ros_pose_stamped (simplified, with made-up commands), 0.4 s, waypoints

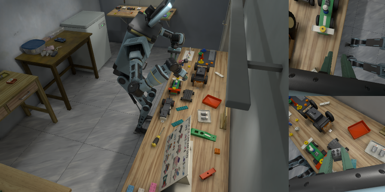R 448 -363 257, 42 50 -76, 76 -65 0, 21. L 317 -1 169, -3 -37 -93, -99 10 0, 23. Base. Camera 488 -1634 1127, -21 74 -64, 97 24 -4
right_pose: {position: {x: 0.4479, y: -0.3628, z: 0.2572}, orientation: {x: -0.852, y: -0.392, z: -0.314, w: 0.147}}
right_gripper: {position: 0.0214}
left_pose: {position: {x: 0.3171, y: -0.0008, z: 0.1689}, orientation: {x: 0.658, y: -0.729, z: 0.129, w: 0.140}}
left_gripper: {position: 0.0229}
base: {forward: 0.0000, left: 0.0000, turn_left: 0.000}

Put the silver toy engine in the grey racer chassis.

right_pose: {position: {x: 0.4172, y: -0.4322, z: 0.2071}, orientation: {x: -0.919, y: -0.197, z: -0.335, w: 0.075}}
right_gripper: {position: 0.0134}
left_pose: {position: {x: 0.3172, y: -0.0007, z: 0.1691}, orientation: {x: 0.658, y: -0.729, z: 0.129, w: 0.139}}
base: {forward: 0.0000, left: 0.0001, turn_left: 0.000}
